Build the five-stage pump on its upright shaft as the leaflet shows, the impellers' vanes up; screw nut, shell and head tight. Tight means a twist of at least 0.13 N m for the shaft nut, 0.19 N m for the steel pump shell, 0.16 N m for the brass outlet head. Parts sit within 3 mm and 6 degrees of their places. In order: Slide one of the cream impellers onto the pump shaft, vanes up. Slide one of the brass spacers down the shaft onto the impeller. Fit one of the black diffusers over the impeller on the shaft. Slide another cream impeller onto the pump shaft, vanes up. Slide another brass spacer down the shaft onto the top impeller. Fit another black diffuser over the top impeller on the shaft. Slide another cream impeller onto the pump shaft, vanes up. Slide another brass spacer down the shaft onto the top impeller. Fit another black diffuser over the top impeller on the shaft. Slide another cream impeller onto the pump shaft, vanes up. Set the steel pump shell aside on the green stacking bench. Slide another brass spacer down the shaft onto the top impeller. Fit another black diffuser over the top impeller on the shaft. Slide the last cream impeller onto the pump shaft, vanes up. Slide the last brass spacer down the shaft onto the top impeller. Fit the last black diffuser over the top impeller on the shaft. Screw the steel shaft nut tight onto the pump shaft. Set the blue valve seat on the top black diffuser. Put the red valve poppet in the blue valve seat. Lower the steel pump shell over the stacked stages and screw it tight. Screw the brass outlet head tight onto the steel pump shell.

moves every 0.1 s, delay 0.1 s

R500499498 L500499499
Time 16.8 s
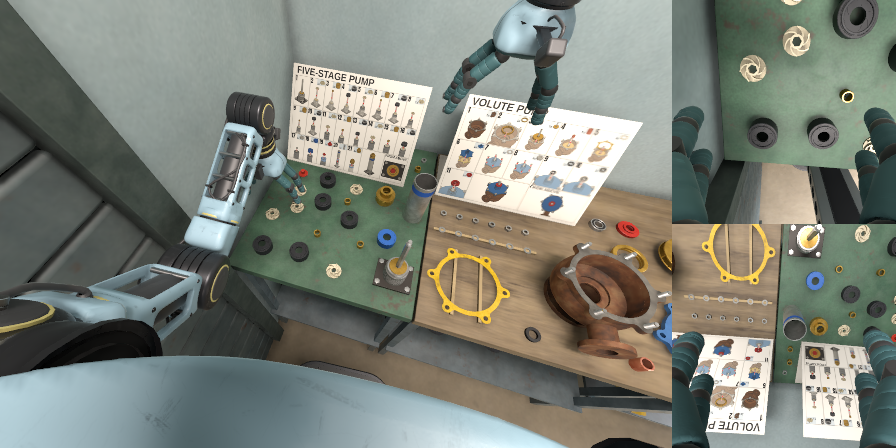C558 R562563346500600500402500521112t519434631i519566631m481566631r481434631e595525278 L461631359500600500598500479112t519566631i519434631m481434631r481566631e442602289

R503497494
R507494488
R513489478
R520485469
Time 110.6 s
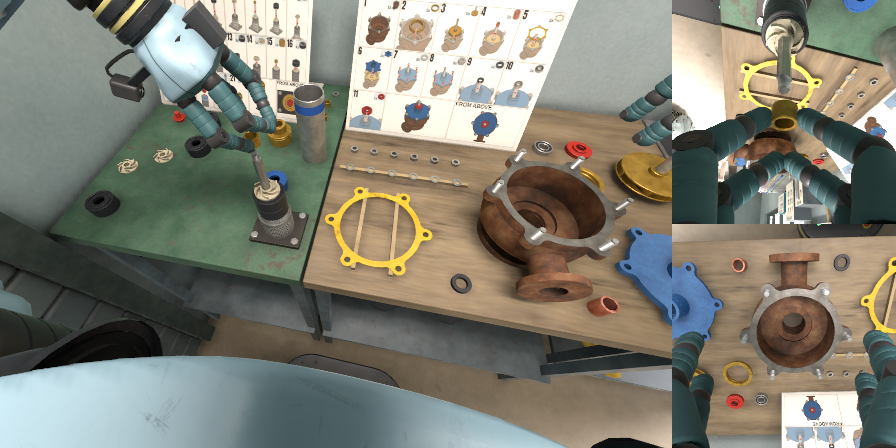C558 R592540302500600500402500521112t519434631i519566631m481566631r481434631e620519240 L476554321550587503495500600015t518516631i519485631m481494628r481507628e388543290

L499505499
L499508498
L499511498
L499512499
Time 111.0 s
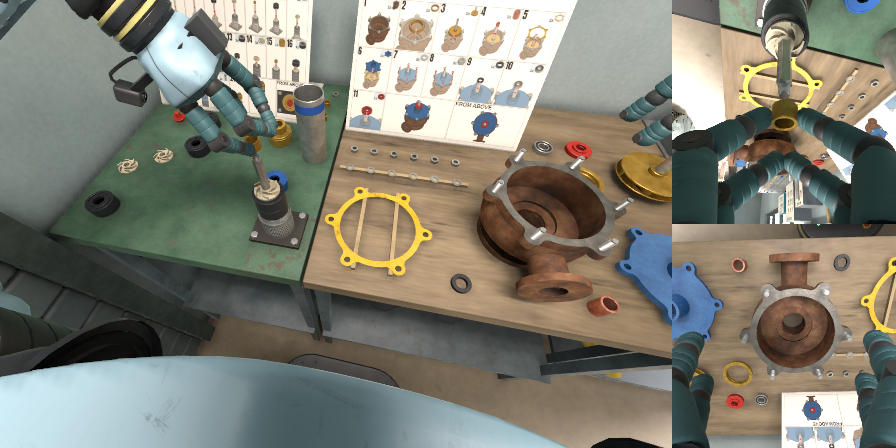C558 R592540302500600500402500521112t519434631i519566631m481566631r481434631e620519240 L475556321550587503495500600015t518516631i519485631m481494628r481507628e387543289

L499513499
L500515499
L500518499
L500523499
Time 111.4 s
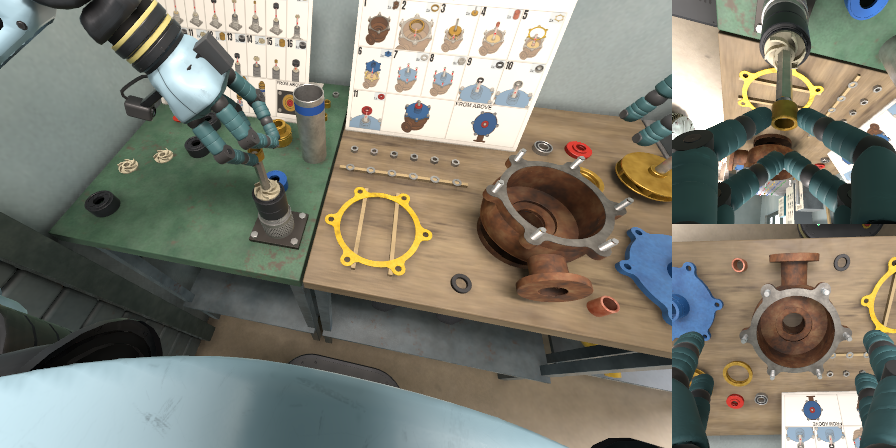C558 R592540302500600500402500521112t519434631i519566631m481566631r481434631e620519240 L475561321550587502495500600015t518516631i519485631m481494628r481507628e386545287

L499529499
L500531499
L501530499
L501524499
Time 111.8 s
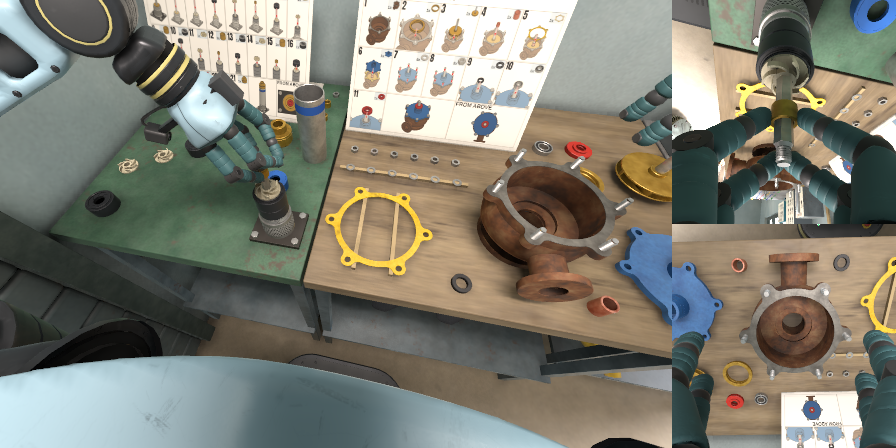C558 R592540302500600500402500521112t519434631i519566631m481566631r481434631e620519240 L475570321550587502495500600015t518516631i519484631m481494628r481507628e385546285

L500519499
L500512499
hold
hold
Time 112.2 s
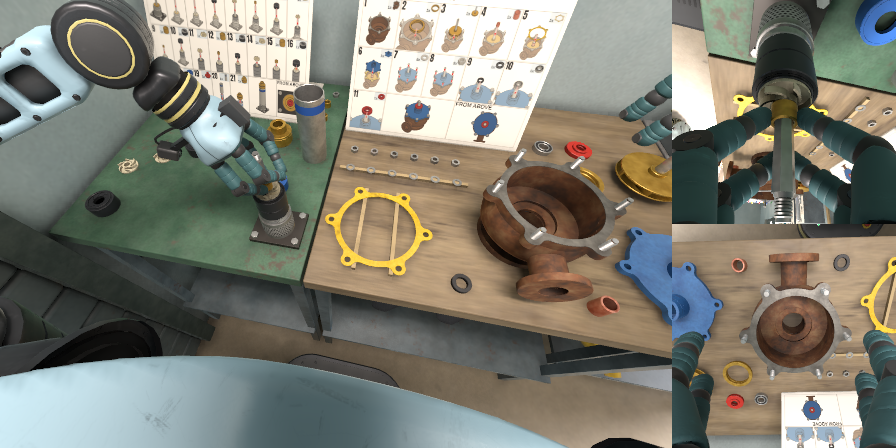C558 R592540302500600500402500521112t519434631i519566631m481566631r481434631e620519240 L475576321550587502495500600015t518516631i519485631m481494628r481507628e384548283

hold
L501500499t500496499i500507498m500502500r500498500
Lt501500500i500499500m500501500r500501500
L501499499t500502500i500498500m500498500r500502500
L501496499t500504500i500496500m500496500r500504500
L500489499t500511500i500490500m500486501r500513501
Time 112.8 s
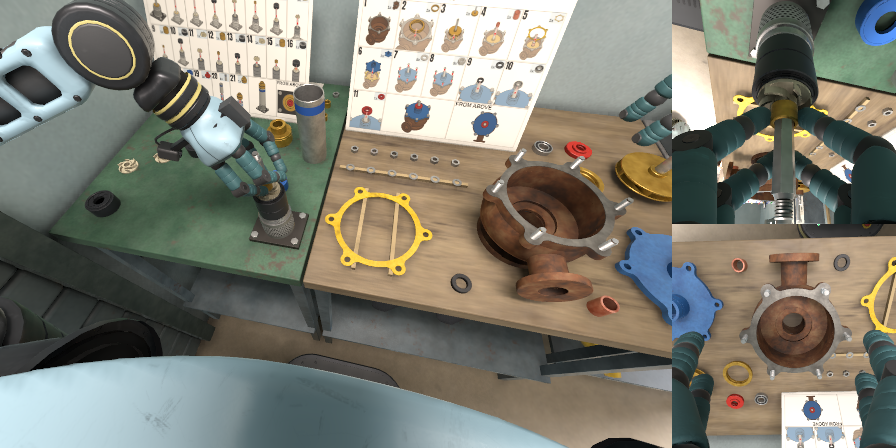C558 R592540302500600500402500521112t519434631i519566631m481566631r481434631e620519240 L475576321550587503495500600017t519517631i519483631m481493628r481508628e384548283

L500479499t500524500i500477500m500472503r500526503
L500468499t500521500i500478500m500471503r500528503
L500460499i500484500m500477502r500522502
L500458500r500513500
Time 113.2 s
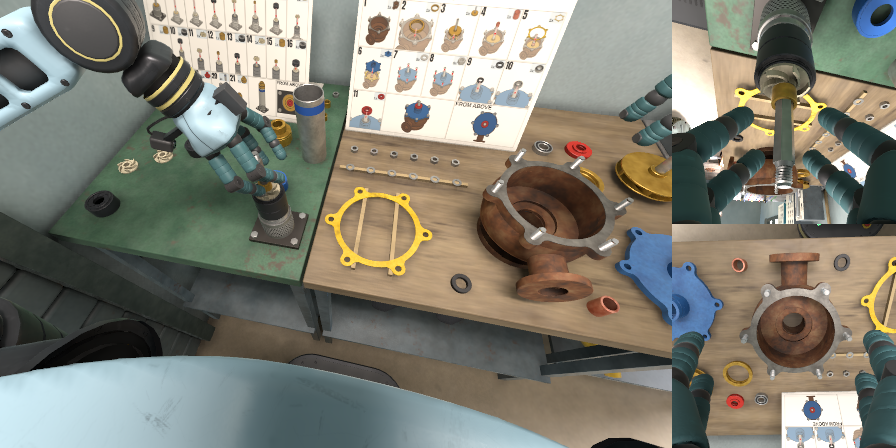C558 R592540302500600500402500521112t519434631i519566631m481566631r481434631e620519240 L475570321550587503495500600054t518536631i519466632m481472631r481528631e384547284

L498463501500499500500t500501500e508491511
L493472506500497499500e503492504
L486482513500494499500
L476494523500490498500r500501500
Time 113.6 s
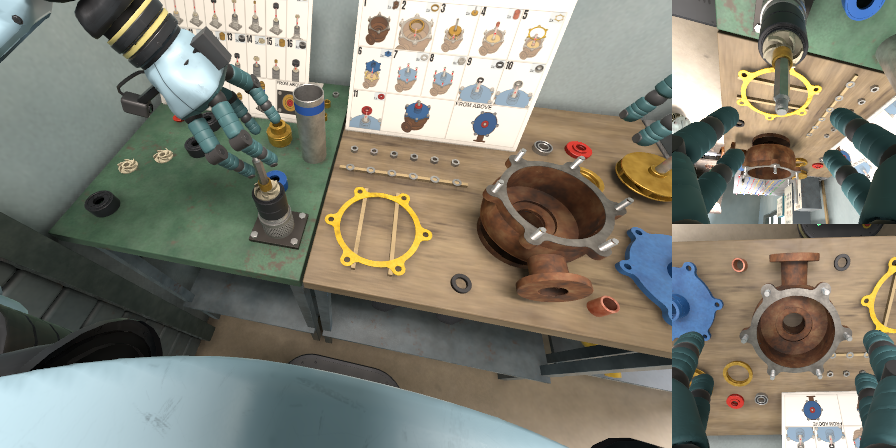C558 R592540302500600500402500521112t519434631i519566631m481566631r481434631e620519240 L474558321550587503494500600065t518541631i519459631m481460632r481540631e386544288

L467504531500486497500
L461512538501483496500
L457518541502481496500
L456523543502480497500
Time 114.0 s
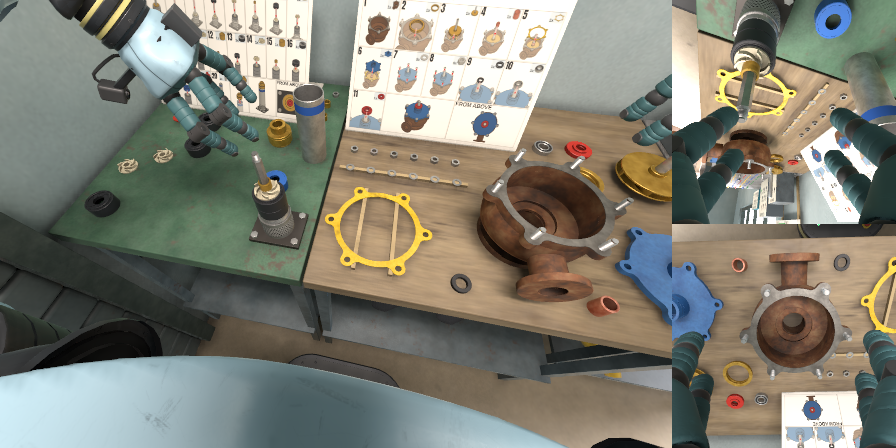C558 R592540302500600500402500521112t519434631i519566631m481566631r481434631e620519240 L467557329552585509482501598065t518541631i519459631m481460632r481541631e383544283

L456526543502480497500
L456528542502481497500
L456529542502481498500
L457531541503481498500
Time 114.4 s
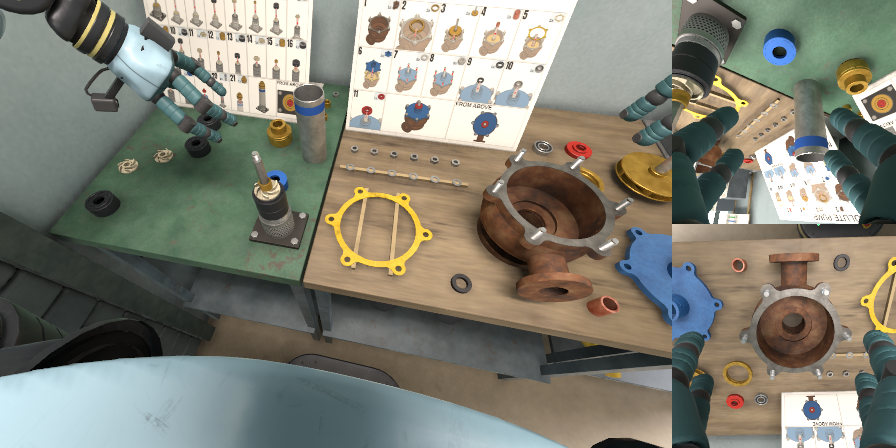C558 R592540302500600500402500521112t519434631i519566631m481566631r481434631e620519240 L451566346552582523459501591065t518541631i519459631m481460632r481541631e380545275

L457532541503481498500
L458534539503481498500
L459535539503481498500
L460538538503481498500
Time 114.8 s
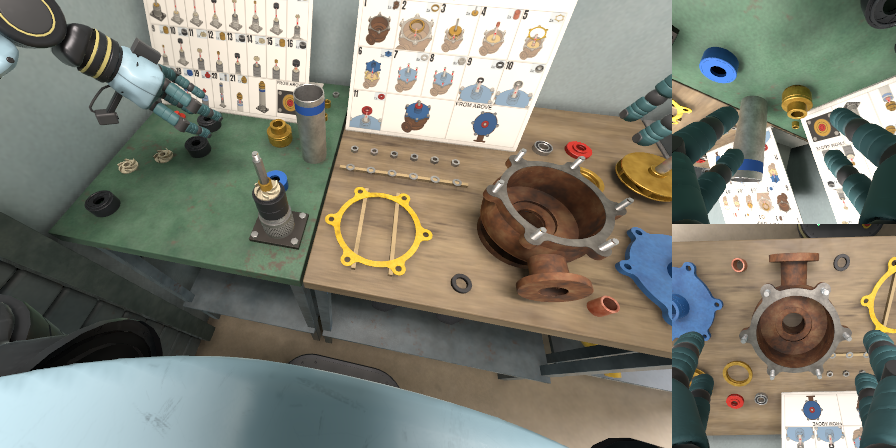C558 R592540302500600500402500521112t519434631i519566631m481566631r481434631e620519240 L437576361549580535441501581065t518541631i519459631m481460631r481541631e379546273

L462538537503482498500
L466538532503484499500
L472536526503487499500
L481531517502491500500
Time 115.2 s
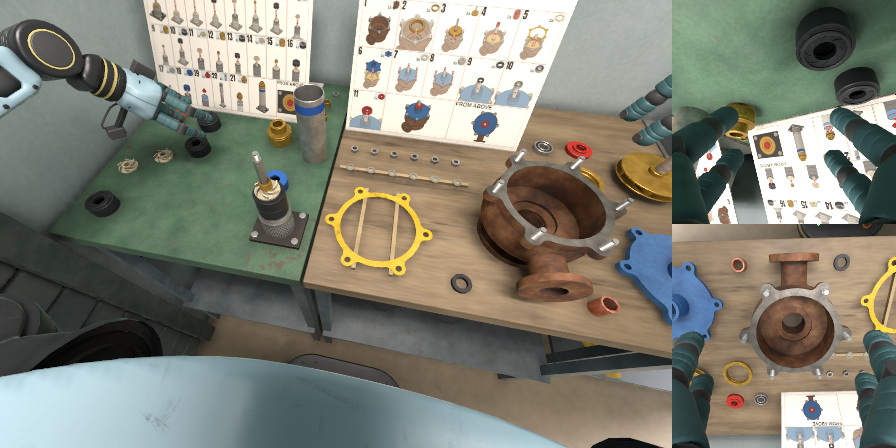C558 R592540302500600500402500521112t519434631i519566631m481566631r481434631e620519240 L424589374543578546426501567065t518541631i519459631m481460631r481541631e380548274

L488524511502494500500
L495515505
hold
hold
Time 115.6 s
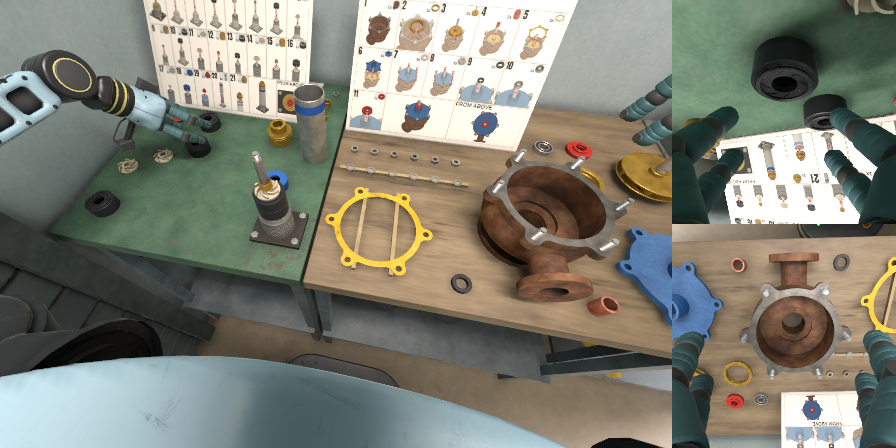C558 R592540302500600500402500521112t519434631i519566631m481566631r481434631e620519240 L418597379539577550421500561065t518541631i519459631m481460631r481541631e380550276

hold
hold
L501503499
L501508499
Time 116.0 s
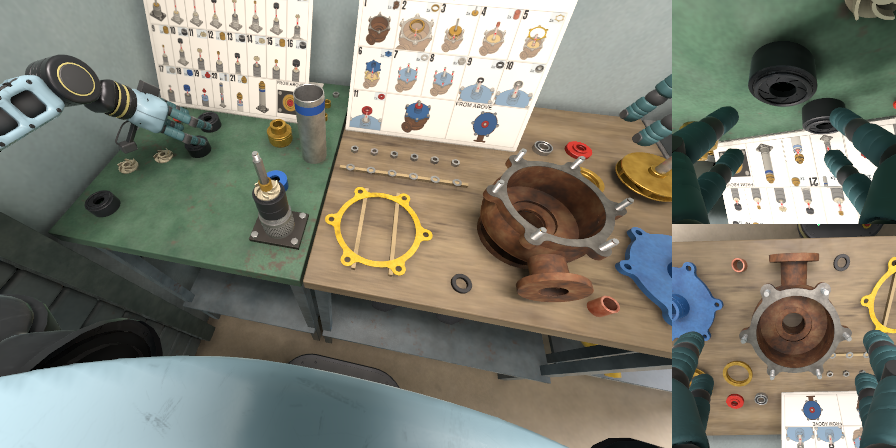C558 R592540302500600500402500521112t519434631i519566631m481566631r481434631e620519240 L418599379539577551420500561065t518541631i519459631m481460631r481541631e380550276

L501514498
L501518498
L501517498
L500514499
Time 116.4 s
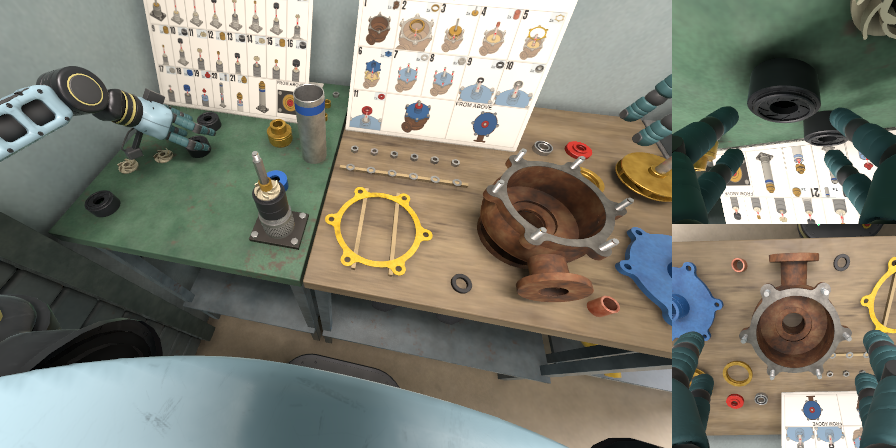C558 R592540302500600500402500521112t519434631i519566631m481566631r481434631e620519240 L418603379539577551420500561065t518541631i519459631m481460631r481541631e380551276

hold
hold
hold
hold
